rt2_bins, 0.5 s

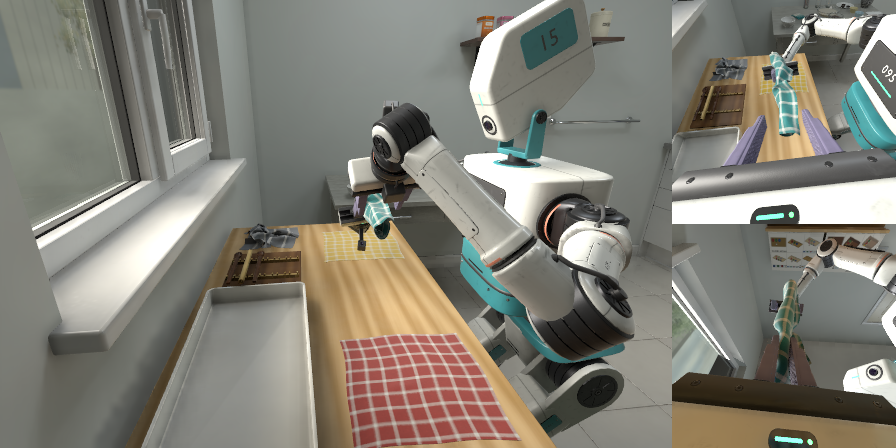R 420 -32 235, 5 85 52, -99 -1 13, 17. L 421 125 273, -6 -78 -62, -99 -1 11, 64. Base. Camera 561 803 485, -7 -94 -34, -100 8 -1

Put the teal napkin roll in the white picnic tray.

0 127 128 128 128 136 128 227 119 116 139 139 79 127 128 128 128 128
